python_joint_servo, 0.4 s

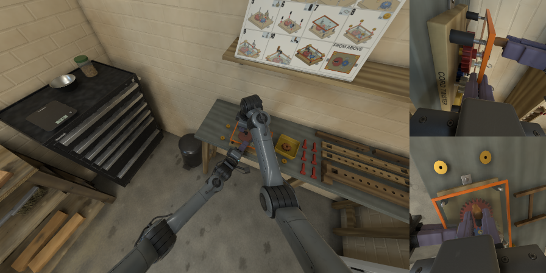R joints 47 -1 -6 65 -11 -101 -48, 690 -208 112, 19 -9 -98, 88 -43 21, 18. L joints 26 -12 -48 55 8 8 103, 615 -224 61, 76 -65 1, 0 1 100, 6. Torso joints 666. Base. Head 0 56. Camera 231 0 707, 56 0 -83, 0 -100 0
right.servo_j([0.813, -0.010, -0.106, 1.126, -0.199, -1.761, -0.837])
right.gripper.move(0.018)
left.servo_j([0.453, -0.209, -0.837, 0.956, 0.135, 0.142, 1.796])
left.gripper.move(0.006)
torso.move(0.666)
base.move(0.000, 0.000, 0.000)
head.move(-0.002, 0.978)

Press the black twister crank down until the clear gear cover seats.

right.servo_j([0.831, -0.013, -0.101, 1.131, -0.187, -1.787, -0.821])
right.gripper.move(0.028)
left.servo_j([0.456, -0.217, -0.835, 0.925, 0.137, 0.172, 1.795])
left.gripper.move(0.000)
